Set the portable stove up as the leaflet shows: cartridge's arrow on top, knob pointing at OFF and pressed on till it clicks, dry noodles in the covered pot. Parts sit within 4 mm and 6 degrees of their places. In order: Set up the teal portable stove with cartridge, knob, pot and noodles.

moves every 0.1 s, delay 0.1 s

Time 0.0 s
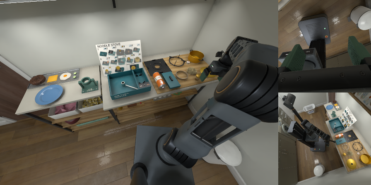C555 R605599343500600500600500492094e556533275

hold
B501500497
B502500489
B504500478
B506500467
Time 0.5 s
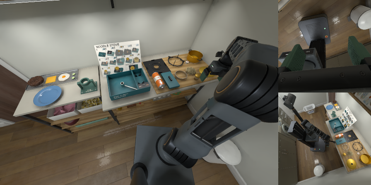C555 R605599343500600500600500492094e555533275

R501500500 B507500458
B509500449
B510499442
B511499435
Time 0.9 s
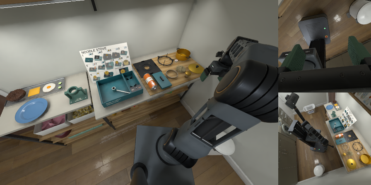C555 R605599343500600500600500492094e555533275

B513499431
R501500499 B514499427
B514499424
B514499422
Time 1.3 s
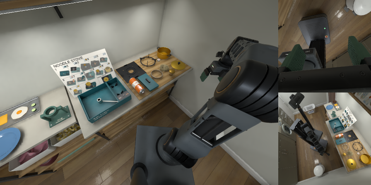C555 R606599342500600500600500492094e555533275

B514499423
B513499425
B513499427
R500500500 B512499432
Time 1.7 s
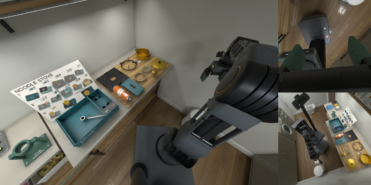C555 R606599342500600500600500492094e555533275

B511499441
B510499448
B509499455
R499500501 B506499464
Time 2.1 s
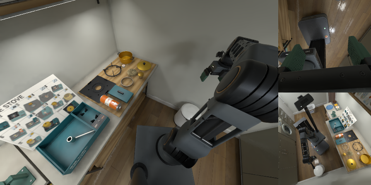C555 R605599342500600500600500492094e555533275

B504500474
B503500485
B503500494
B509500498
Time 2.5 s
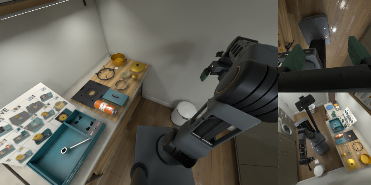C555 R605599343500600500600500492094e556533275

B523500498
B537500497
B548500496
B554499495
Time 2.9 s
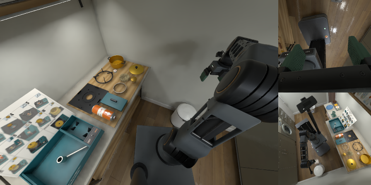C555 R605599343500600500600500492094e555533273

R500500501 B555499494
B551500495
B544500497
B532500496
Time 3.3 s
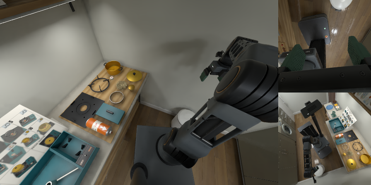C555 R605599343500600500600500492094e555533273

B518500497
B506500502
B502500508
B503500517
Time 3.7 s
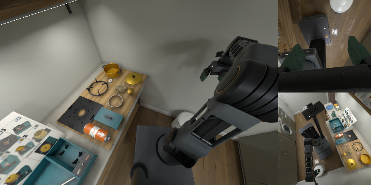C555 R605599343500600500600500492094e556533276

B506500527
R499500501 B508500536
B510500544
B511500552
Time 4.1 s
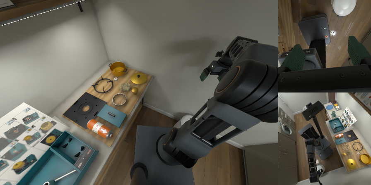C555 R605599343500600500600500492094e556533275

B513501559
R499500500 B515501565
B516501570
B517501574
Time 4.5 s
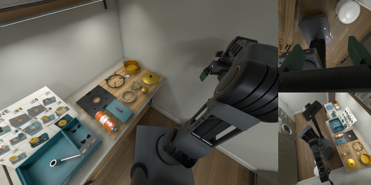C555 R605599343500600500600500492094e556533274

B517501577
B518501581
B518501581
B518501580
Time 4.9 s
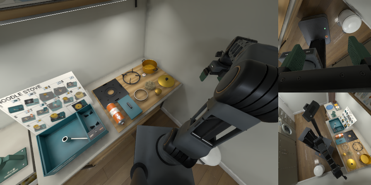C555 R605599343500600500600500492094e556533274

B518501579
B518501577
B517501574
B516501570
